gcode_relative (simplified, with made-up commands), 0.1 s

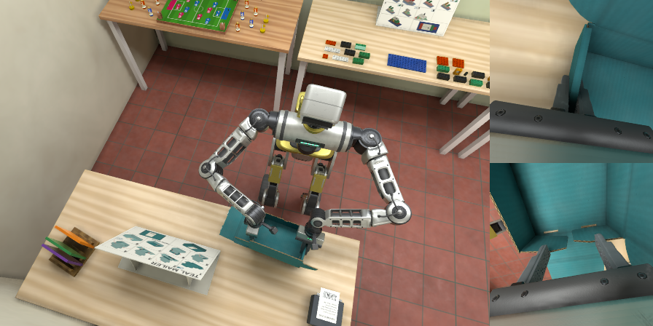R 441 -147 861, 1 0 -100, 100 -5 1, 73. L 477 80 816, 50 -6 -86, -11 -99 0, 9. Base. Camera 752 -83 2188, -41 -13 -90, -24 97 -2

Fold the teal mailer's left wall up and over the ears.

T1 G91 G1 X-5.2 Y-9.2 Z10.0 A0.0 B0.0 C0.0 S74.0
T2 G91 G1 X0.0 Y0.0 Z0.0 A0.0 B0.0 C0.0 S0.0
